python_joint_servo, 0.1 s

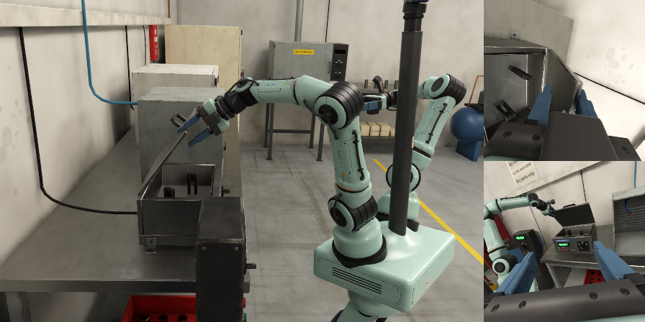R joints -18 -17 -55 106 53 99 73, 242 -290 391, 34 94 -7, 93 -35 -9, 94. L joints -16 -10 -12 105 -72 54 161, 401 405 360, 57 57 -60, 42 43 80, 41. Torso joints 331. Camera -500 1134 676, 64 -69 -32, -73 -69 3
right.servo_j([-0.316, -0.304, -0.964, 1.852, 0.926, 1.735, 1.273])
right.gripper.move(0.094)
left.servo_j([-0.279, -0.176, -0.214, 1.829, -1.261, 0.943, 2.808])
left.gripper.move(0.041)
torso.move(0.331)

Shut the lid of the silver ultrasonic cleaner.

right.servo_j([-0.318, -0.299, -0.958, 1.850, 0.930, 1.728, 1.277])
left.servo_j([-0.277, -0.215, -0.196, 2.008, -1.268, 0.940, 2.923])
left.gripper.move(0.040)
